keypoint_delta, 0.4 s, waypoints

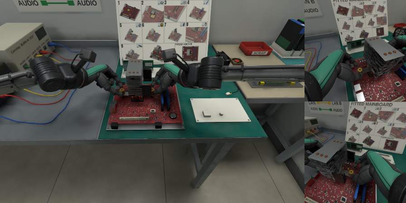R 8 341 401, -58 81 7, -1 -10 100, 11, tips 7 28 123, 15 64 125, 7 44 67, -10 41 59, -22 40 54. L -115 345 399, 57 82 7, 2 8 -100, 18, tips 19 -21 126, 15 -64 126, 6 -43 74, -10 -40 66, -21 -39 59. Base. Camera 402, 0 72 70, 100 0 0

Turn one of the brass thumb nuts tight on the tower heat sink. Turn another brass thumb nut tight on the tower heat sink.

R514502479500500505500501496t508501501i500501500m500500503r500499503l501499502 L522501482499500509500501491t495492498i500500500m500500499r500499499l500500500 B501501502
